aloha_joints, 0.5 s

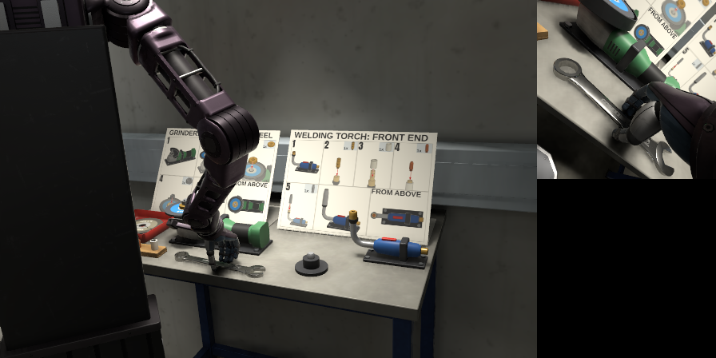R joints -44 27 -11 97 -38 -37 98, 157 -300 12, 3 4 -100, 77 -64 0, 34, tips 12 15 104, 18 63 105, 4 60 105, -11 61 102, -23 64 92. Torso joints 940. Base. Camera -940 -122 550, 92 -27 -29, -30 -95 -7
[-0.769, 0.476, -0.188, 1.696, -0.667, -0.648, 1.713, 0.42, 0.012, 0.015, 0.104, 0.018, 0.063, 0.105, 0.004, 0.060, 0.105, -0.011, 0.061, 0.102, -0.023, 0.064, 0.092, 0.940, 0.000, 0.000, 0.000]

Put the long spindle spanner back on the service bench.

[-0.847, 0.528, -0.166, 1.857, -0.593, -0.730, 1.664, 0.53, 0.013, 0.006, 0.104, 0.018, 0.072, 0.105, 0.004, 0.072, 0.105, -0.011, 0.072, 0.102, -0.023, 0.074, 0.092, 0.940, 0.000, 0.000, 0.000]
